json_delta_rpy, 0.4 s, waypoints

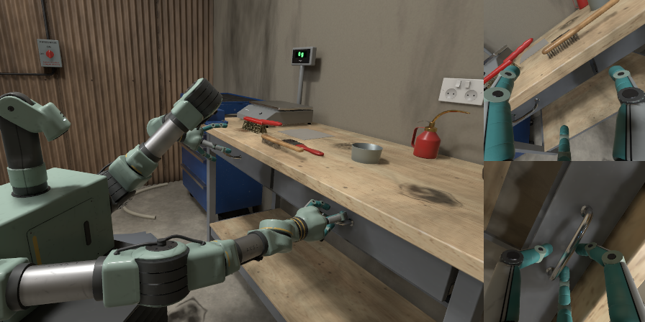R 655 375 55, 55 83 -9, 6 6 100, 41, tips 0 -30 146, 24 14 147, -24 14 147. L 226 611 160, 76 57 -30, 60 -80 0, 142, tips 0 82 147, 71 -41 147, -71 -41 147. Camera 614 -419 447, -27 91 -30, 96 29 3

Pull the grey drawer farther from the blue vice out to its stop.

{"right": {"position": {"x": 1.7, "y": 2.4, "z": -1.4}, "rotation": {"roll": -0.1, "pitch": 0.0, "yaw": -0.5}, "grip": 0.18, "thumb": {"thumb_x": 0.0, "thumb_y": 8.0, "thumb_z": 0.0}, "index": {"index_x": -7.8, "index_y": -4.6, "index_z": 0.0}, "middle": {"middle_x": 7.8, "middle_y": -4.6, "middle_z": 0.0}}, "left": {"position": {"x": 0.1, "y": -0.3, "z": 0.2}, "rotation": {"roll": 0.1, "pitch": -0.1, "yaw": 0.0}}}
